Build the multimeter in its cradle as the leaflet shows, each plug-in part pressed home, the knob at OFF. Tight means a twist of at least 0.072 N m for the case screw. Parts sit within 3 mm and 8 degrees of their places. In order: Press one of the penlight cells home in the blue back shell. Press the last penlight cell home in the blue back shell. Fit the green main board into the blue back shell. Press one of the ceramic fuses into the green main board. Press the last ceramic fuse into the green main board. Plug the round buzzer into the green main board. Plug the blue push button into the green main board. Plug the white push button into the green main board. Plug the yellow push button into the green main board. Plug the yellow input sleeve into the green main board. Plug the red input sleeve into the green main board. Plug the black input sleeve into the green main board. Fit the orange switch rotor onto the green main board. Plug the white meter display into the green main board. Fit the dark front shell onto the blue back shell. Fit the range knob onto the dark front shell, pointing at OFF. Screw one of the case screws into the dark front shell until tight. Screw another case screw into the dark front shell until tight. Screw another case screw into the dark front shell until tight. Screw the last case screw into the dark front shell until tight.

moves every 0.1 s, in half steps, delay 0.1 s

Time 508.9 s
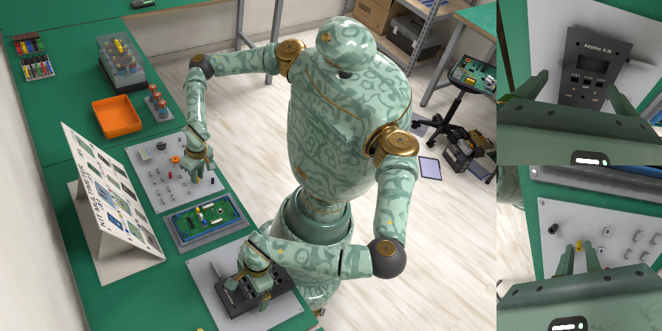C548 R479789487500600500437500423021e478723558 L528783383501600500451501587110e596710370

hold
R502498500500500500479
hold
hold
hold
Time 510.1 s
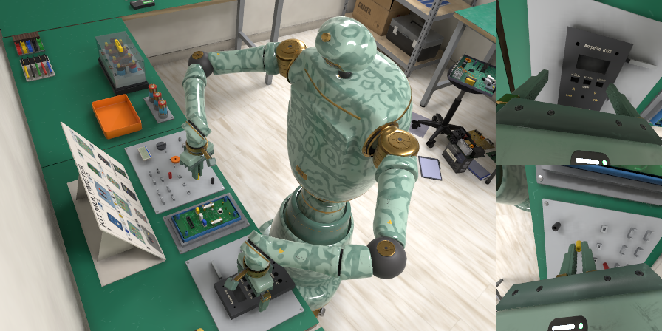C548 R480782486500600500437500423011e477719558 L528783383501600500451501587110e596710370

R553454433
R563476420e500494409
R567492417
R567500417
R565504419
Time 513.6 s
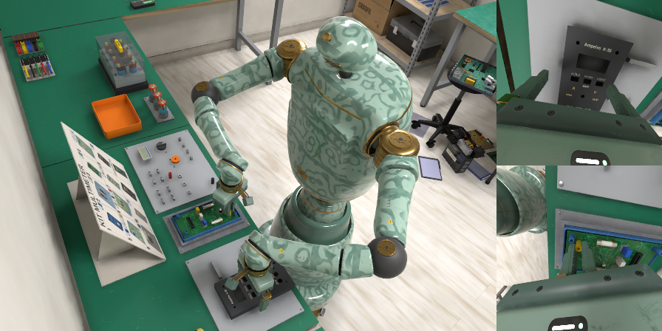C548 R508784450500600500437500422011e484722518 L528783383501600500451501587110e596710370

R502502502
R502500502
R502498502500502500510
R502498502500502500505
R500500500
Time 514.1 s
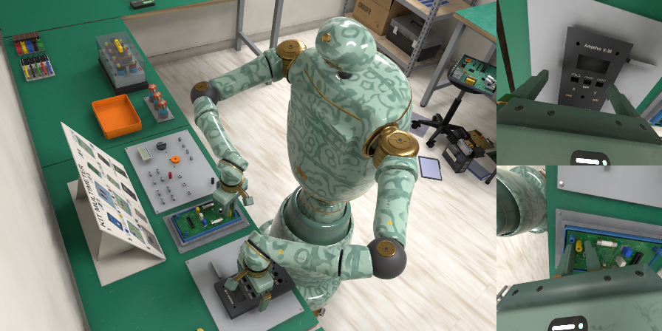C548 R508784451500600500437500423019e484721518 L528783383501600500451501587110e596710370

hold
hold
hold
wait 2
R500484500
R500466502
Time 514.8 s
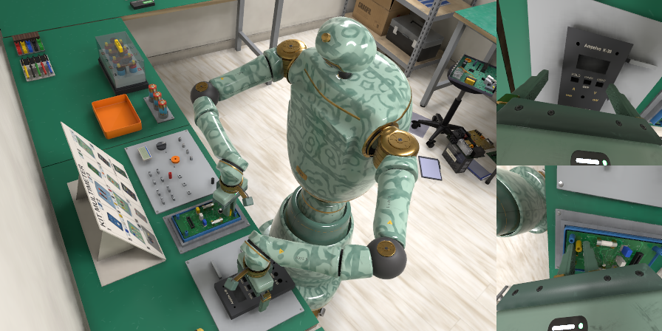C548 R508783450500600500437501423016e484721518 L528783383501600500451501587110e596710370

R493452505
R482446514500504500500
R458460534500510500500
R434482551500516500505e477494564
R419498562500518500500
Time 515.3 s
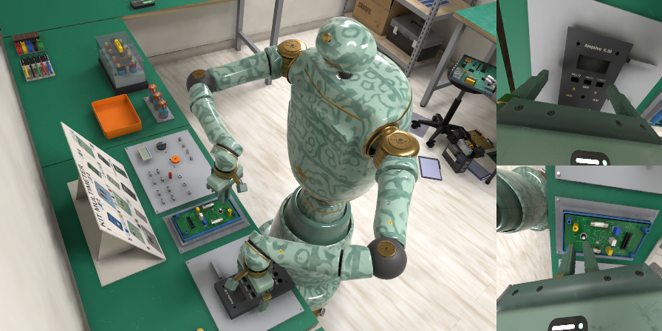C548 R501772455500600500433500426016e480713522 L528783382501600500451500587110e596710370

R417506563502518500500
R417506561502518500500
R419506562500518500500
R419504564500520500500
R419506564500520500500
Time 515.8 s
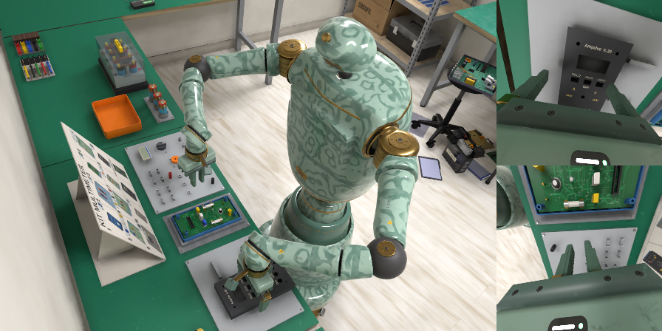C548 R479774472501600500421500439021e476714542 L528783382501600500451501587110e596710370

R419508562500518500500
R421512560502518502500
R432522551502516502500
R450534537500512500500
R472534521
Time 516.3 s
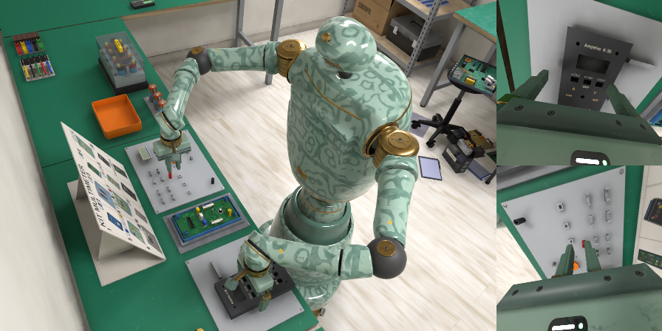C548 R459778488501600500412501452021e476715557 L528783383501600500451501587110e596710370

R489528511
R498514504
R502504500
hold
hold
hold
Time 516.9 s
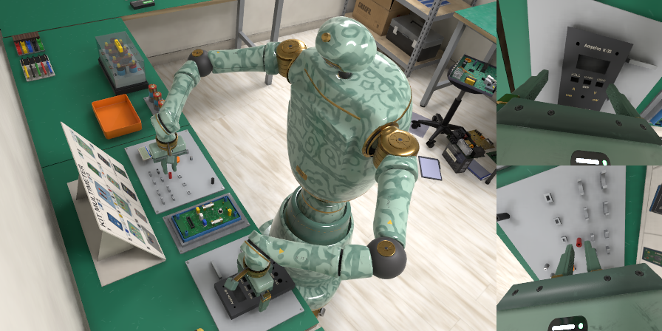C548 R456783490501600500411501454021e477718558 L528783383501600500451501587110e596710370

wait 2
R502512500500502502500
R502524500
R502526500
R500522500
R500512500
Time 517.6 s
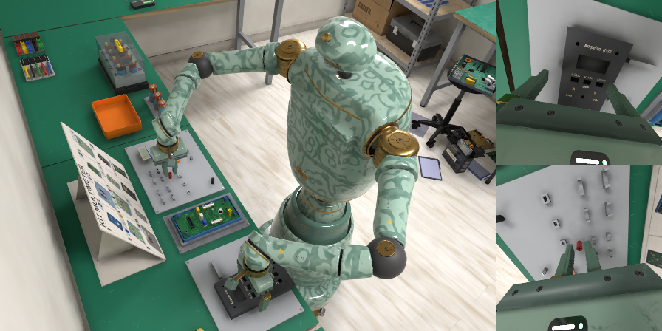C548 R456787490500600500411500454021e478720558 L528783383501600500451501587110e596710370

hold
R502500502
R502500502500500500479
hold
hold
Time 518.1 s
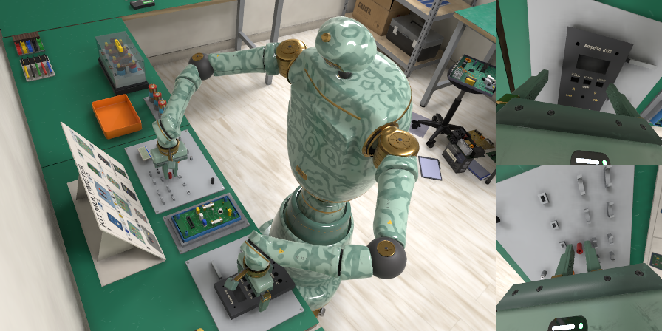C548 R456789490500600500411500454016e478721558 L528783383501600500451501587110e596710370

hold
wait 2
R502484500
R504466498
R511444493500502500500
R524434484500506500500
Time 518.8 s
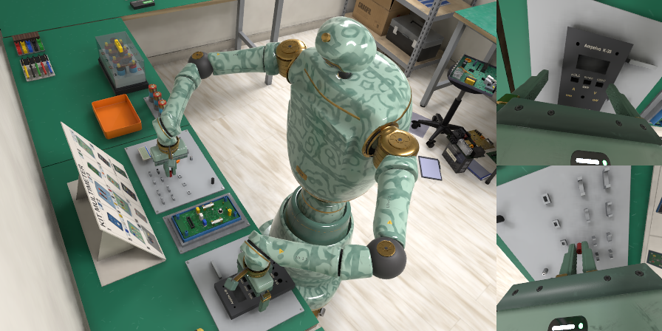C548 R457785490500600500411500454011e477720558 L528783383501600500451501587110e596710370

R547438471500510500500
R569452457500514498500
R582474449500518498500
R586492445500518498500
R589498443500518500500
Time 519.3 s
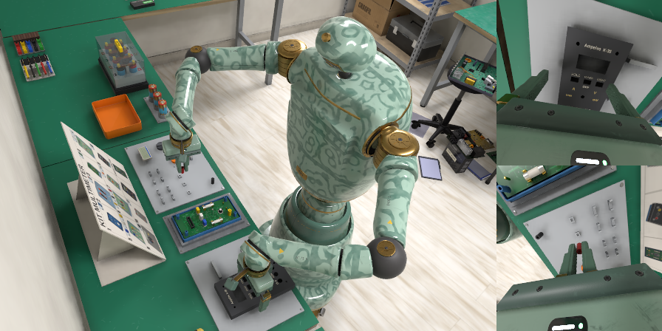C548 R470772481500600500407500464011e475712552 L528783383501600500451501587110e596710370

R591500443500518500500
R589500443500518500500
R586504445500518500500
R575514454500516498500
R560522462498514498500
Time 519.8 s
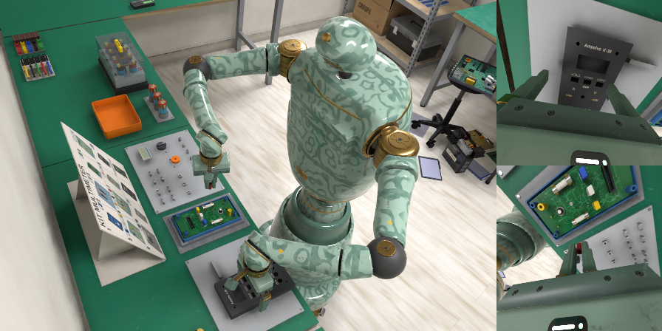C548 R494773465499600501402499481011e477710534 L528783383501600500451501587110e596710370

R537526478
R517524490498504500500
R504514498
R502504500
hold
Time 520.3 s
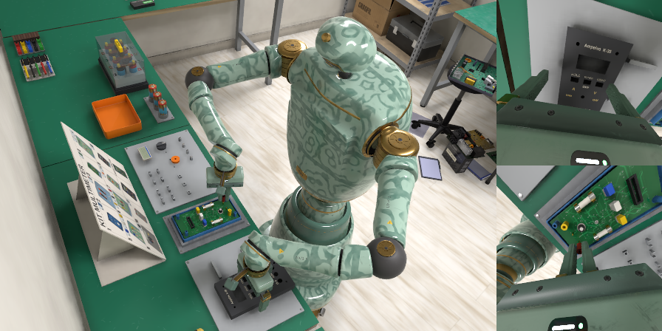C548 R503778459500600500401500488011e479714526 L528783383501600500451501587110e596710370

hold
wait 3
R500508502
R502516502
R502516502
R500512502
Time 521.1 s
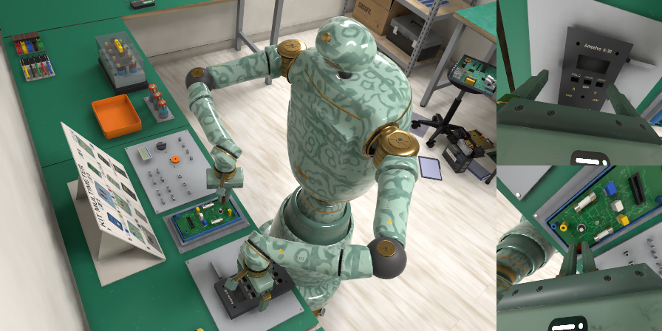C548 R503780459500600500401500488011e479715526 L528783383501600500451501587110e596710370

R500512500
R500512500
hold
R502502500
hold
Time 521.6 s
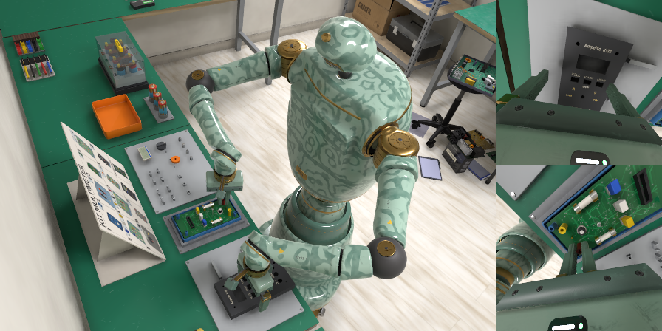C548 R503783459500600500401500488011e479717527 L528783383501600500451501587110e596710370

hold
R502508502
R502514502
R502520502502498500500
R500524502
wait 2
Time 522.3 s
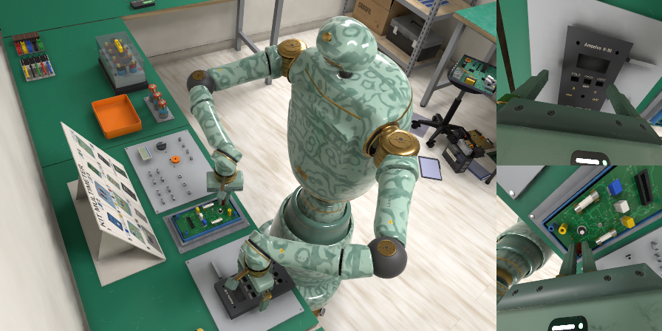C548 R503784459499600501401499487011e480717526 L528783383501600500451501587110e596710370

R502522502
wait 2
R502512502
R502502502
R502500500
R502500500500500500510
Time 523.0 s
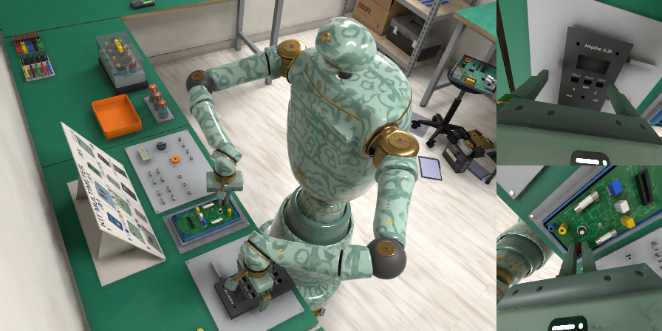C548 R503784459500600501401500487011e479717526 L528784382501600500451501587110e596710370

R502500500500500500505
hold
R500498500
hold
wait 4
R500484502
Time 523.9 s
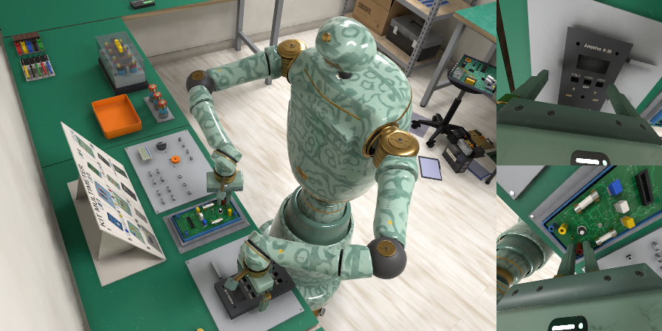C548 R503784459500600501401500487016e480717526 L528783383501600500451501587110e596710370

R500468502
R499452508500498500500
R494446519500492500500
R483466548500482500500
R472490575500472500505e485506581
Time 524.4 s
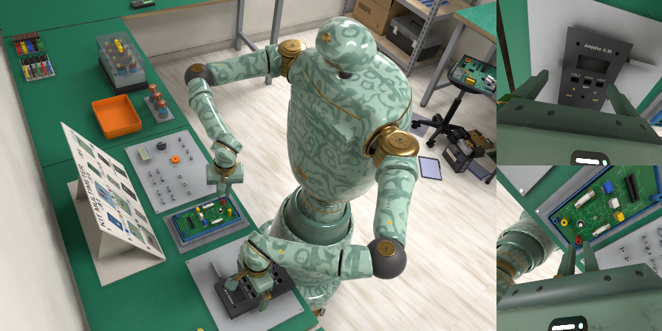C548 R502774461500600500401500485016e478710528 L528783382501600500451501587110e596710370

R466508589500466498500
R468518587500464498500
R474530572500470500500
R480538556502478500500
R488536533502488500500
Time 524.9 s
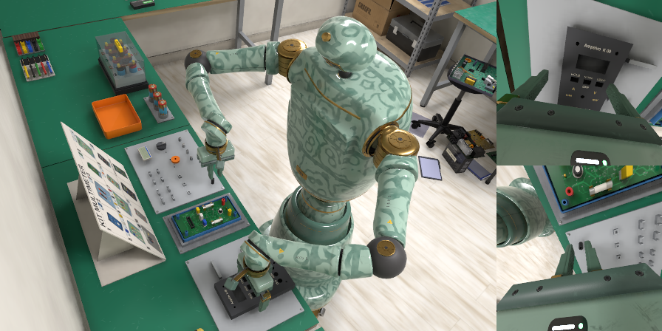C548 R495777482500600499410500457021e476714552 L528783383501600500451501587110e596710370

R496528516
R500516504
R500506500500500500500
hold
hold
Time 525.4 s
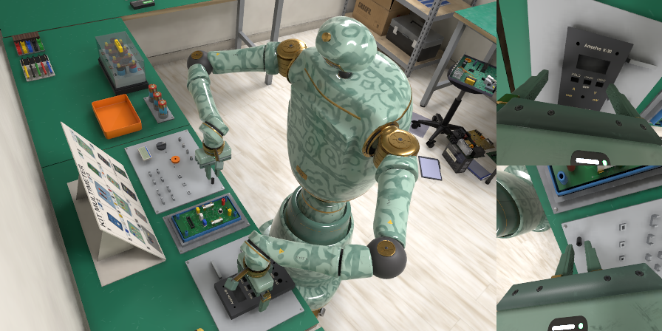C548 R493783487500600500412501452021e477718556 L528783383501600500451501587110e596710370

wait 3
R502510500
R502522500500498502500
R502526500
R500520500500500500500
R500512502
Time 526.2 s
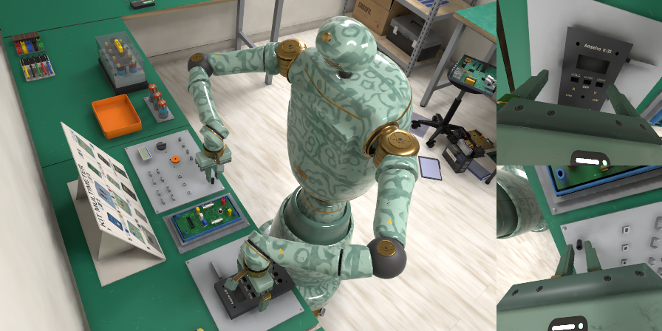C548 R493787487500600500413500451021e478721556 L528783383501600500451501587110e596710370

hold
hold
R502498500500500500479
hold
hold
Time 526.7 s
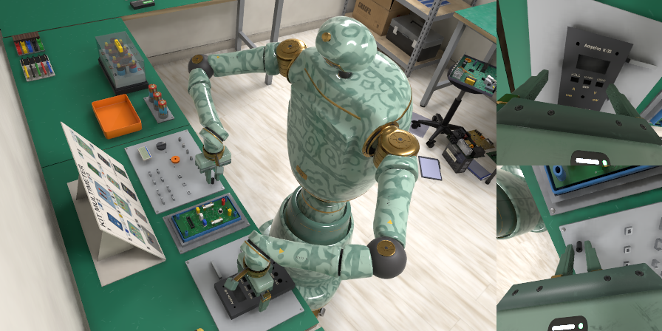C548 R493789487500600500413500452011e478722556 L528783383501600500451501587110e596710370

hold
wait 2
R500484498
R502466496
R507444489
R513432475
